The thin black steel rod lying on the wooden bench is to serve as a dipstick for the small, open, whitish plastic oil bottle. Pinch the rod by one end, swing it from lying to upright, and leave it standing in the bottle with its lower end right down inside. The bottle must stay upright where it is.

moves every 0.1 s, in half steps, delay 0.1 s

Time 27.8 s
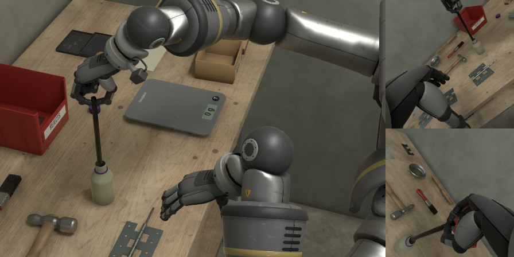C540 R459688487495600506400495502000t515530591i516546592m505538553r492536547l481535543e541670534 L508695424500600500595500470080t513510603i518411604m503410605r489410602l476412586e534704358

R500510503
R500510500
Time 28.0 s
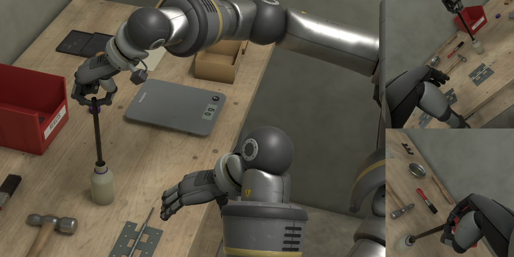C540 R459689487495600506400495502000t515530591i516546592m505538553r492536547l481535543e541670534 L508695424500600500595500470080t513510603i518411604m503410605r489410602l476412586e534704358

R500510500
R500510500
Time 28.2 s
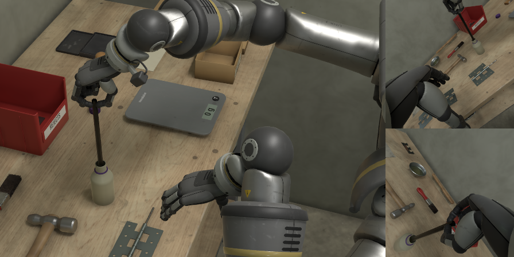C540 R459691487495600506400495502000t515530591i516546592m505538553r492536547l481535543e541671534 L508695424500600500595500470080t513510603i518411604m503410605r489410602l476412586e534704358

hold
R500502500
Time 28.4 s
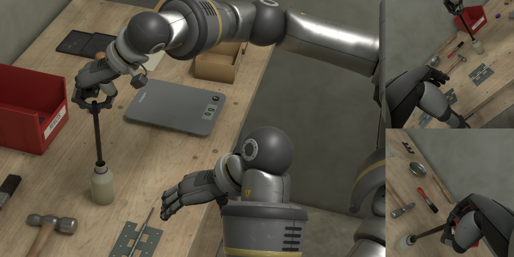C540 R459692487495600506400495502000t515530591i516546592m505538553r492536547l481535543e541671535 L508695424500600500595500470080t513510603i518411604m503410605r489410602l476412586e534704358

hold
hold
R500514500
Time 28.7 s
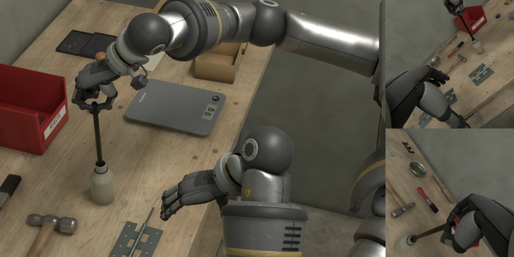C540 R459692487495600506400495502000t515530591i516546592m505538553r492536547l481535543e541671535 L508695424500600500595500470080t513510603i518411604m503410605r489410602l476412586e534704358

R500530500502500501500
R500550497
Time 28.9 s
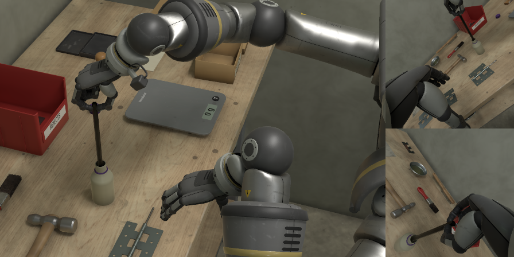C540 R459695487495600507400495502000t515530591i516546592m505538553r492536547l481535543e541673535 L508695424500600500595500470080t513510603i518411604m503410605r489410602l476412586e534704358

R500560497
R500566497503500500500e499542504
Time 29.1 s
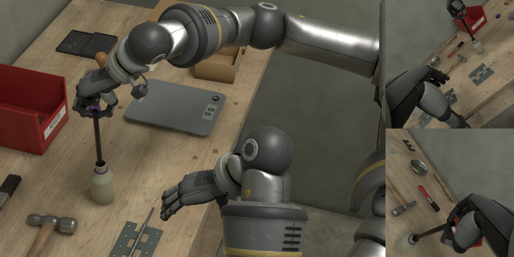C540 R459700487495600507400495502000t515530591i516546592m505538553r492536547l481535543e541676536 L508695424500600500595500470080t513510603i518411604m503410605r489410602l476412586e534704358

R501564498
R501552496
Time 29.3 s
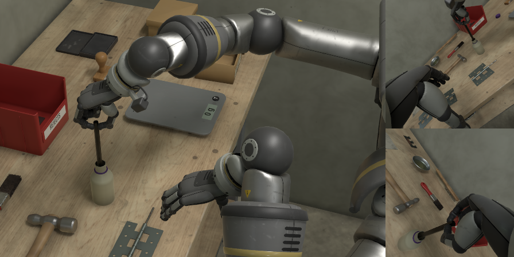C540 R459707487495600508400495502000t515530591i516546592m505538553r492536547l481535543e541681536 L508695424500600500595500470080t513510603i518411604m503410605r489410602l476412586e534704358

R500536500
R500522500
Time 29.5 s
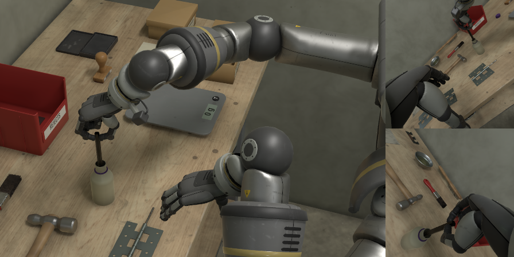C540 R459712486495600508400495502000t515530591i516546592m505538553r492536547l481535543e541683537 L508695424500600500595500470080t513510603i518411604m503410605r489410602l476412586e534704358

R500514500
R500506500
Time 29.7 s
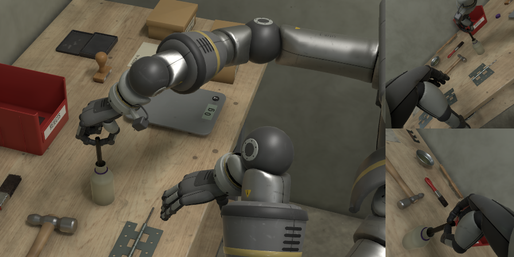C540 R459714486495600508400495502000t515530591i516546592m505538553r492536547l481535543e541684537 L508694424500600500595500470080t513510603i518411604m503410605r489410602l476412586e534704358

hold
R500502500
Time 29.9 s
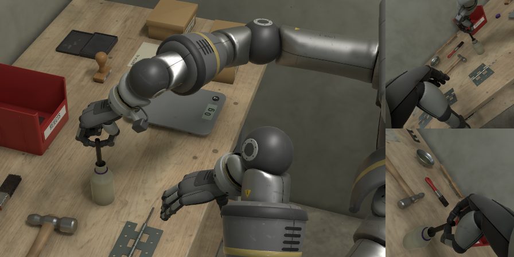C540 R459714486495600508400495502000t515530591i516546592m505538553r492536547l481535543e541684537 L508695424500600500595500470080t513510603i518411604m503410605r489410602l476412586e534704358

hold
Rt501510496i501490493
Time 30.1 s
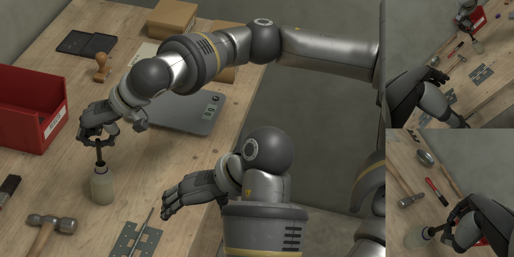C540 R459714486495600508400495502000t515530591i516546592m505538553r492536547l481535543e541684537 L508695424500600500595500470080t513510603i518411604m503410605r489410602l476412586e534704358

Rt500503499i500496498
Rt500499500i499500500
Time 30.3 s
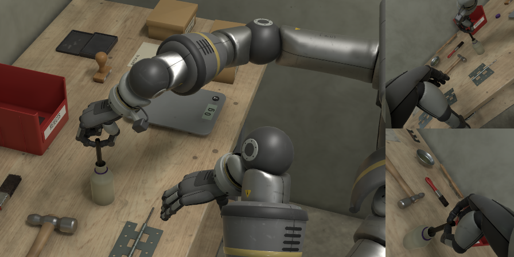C540 R459714486495600508400495502000t515530591i518546592m505538553r492536547l481535543e541684537 L508695424500600500595500470080t513510603i518411604m503410605r489410602l476412586e534704358

R500502500i499501500
Rt501499500i500501500
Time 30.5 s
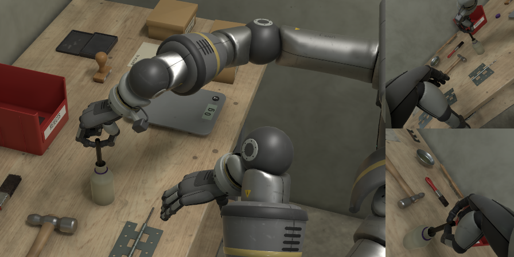C540 R459715486495600508400495502001t514529591i516547592m505538553r492536547l481535543e541684537 L508695424500600500595500470080t513510603i518411604m503410605r489410602l476412586e534704358

Rt500499500i500502500
Rt500497500i499504500
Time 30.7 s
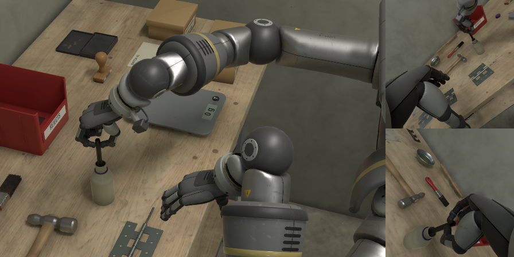C540 R459715486495600508400495502002t515528591i516548592m505538553r492536547l481535543e541684537 L508695424500600500595500470080t513510603i518411604m503410605r489410602l476412586e534704358

Rt500493500i499509500m500499503r500499502l500499502
Rt499493501i498508500m500500505r500498503
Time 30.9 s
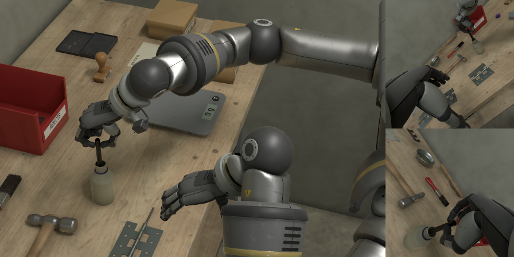C540 R459715486495600508400495502005t515526591i516550592m505538553r492536547l481535543e541684537 L508695424500600500595500470080t513510603i518411604m503410605r489410602l476412586e534704358

Rt500497500m500500505r500497504l501498504
Rm500500505r500499505l500500503
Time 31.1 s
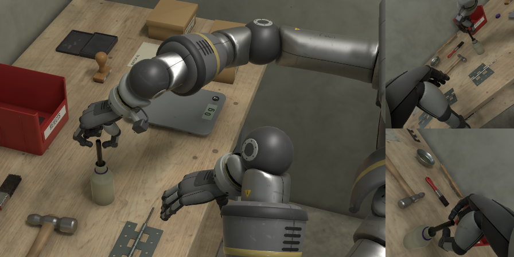C540 R459715486495600508400495502013t514522591i515556592m505537556r492535550l481534545e541684537 L508695424500600500595500470080t513510603i518411604m503410605r489410602l476412586e534704358

Rm500499504l500500503
R500498500m500499504r500501503l500500502
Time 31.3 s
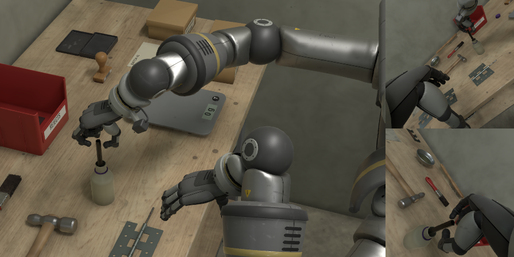C540 R459715486495600508400495502012t515522591i514557592m505537559r492534553l482534547e541684537 L508695424500600500595500470080t513510603i518411604m503410605r489410602l476412586e534704358

R500488500r500500502l501499502
R503472500l501499502
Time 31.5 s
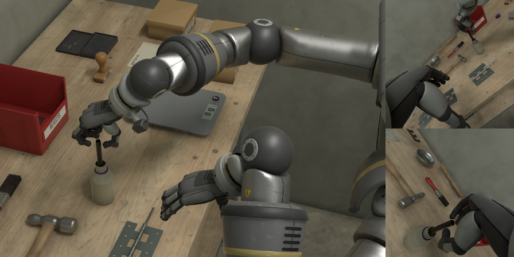C540 R459714486495600508400495502012t515522591i514557592m505536562r492534554l482533548e541684537 L508695424500600500595500470080t513510603i518411604m503410605r489410602l476412586e534704358

R511450498
R523432499
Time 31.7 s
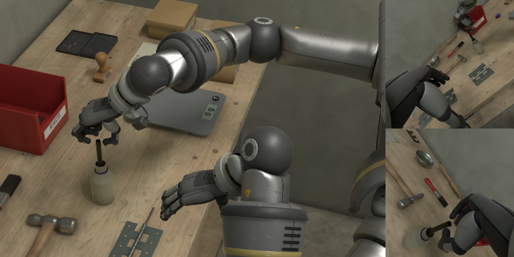C540 R459711486495600508400495502012t515522591i514557592m505536562r492534555l482533550e541681537 L508695424500600500595500470080t513510603i518411604m503410605r489410602l476412586e534704358

R540426499
R553432501
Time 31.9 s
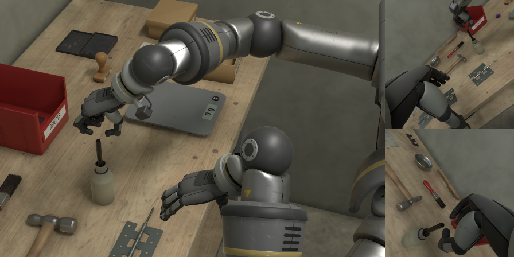C540 R462703486495600508400495502012t515522591i514557592m505536562r492534555l482533550e542677539 L508695424500600500595500470080t513510603i518411604m503410605r489410602l476412586e534704358

R547452499
R533472499501500498500
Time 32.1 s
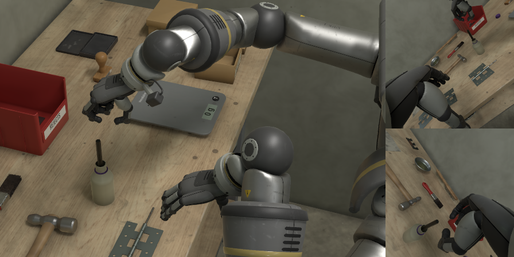C540 R468696486495600508400494502012t515522591i514557592m505536562r492534555l482533550e544674542 L508695424500600500595500470080t513510603i518411604m503410605r489410602l476412586e534704358

R516488499
hold
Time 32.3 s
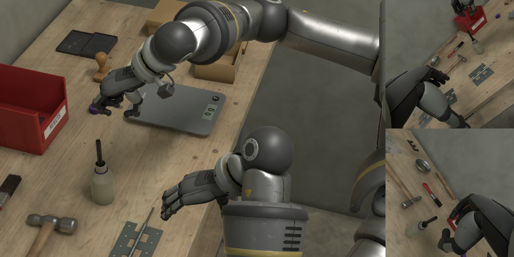C540 R471694486495600509400495502012t515522591i514557592m505536562r492534555l482533550e544673542 L508695424500600500595500470080t513510603i518411604m503410605r489410602l476412586e534704358

R502500501
hold
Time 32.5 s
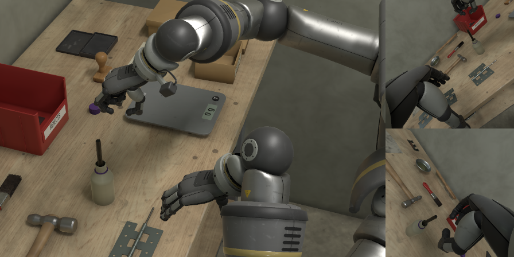C540 R471693486495600509400495502012t515522591i514557592m505536562r492534555l482533550e544673542 L508695424500600500595500470080t513510603i518411604m503410605r489410602l476412586e534704358

hold
hold
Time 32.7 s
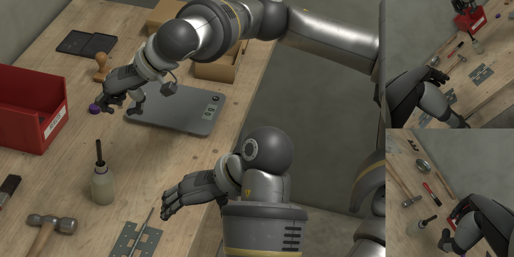C540 R471693486495600509400495502012t515522591i514557592m505536562r492534555l482533550e544673542 L508695424500600500595500470080t513510603i518411604m503410605r489410602l476412586e534704358

hold
hold
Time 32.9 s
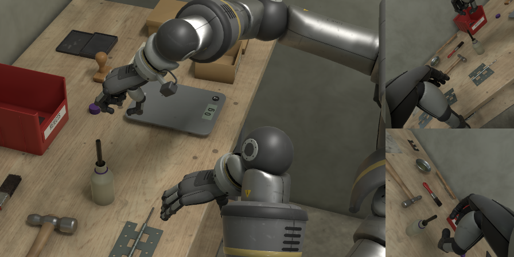C540 R471693486495600509400495502012t515522591i514557592m505536562r492534555l482533550e544673542 L508695424500600500595500470080t513510603i518411604m503410605r489410602l476412586e534704358

hold
hold
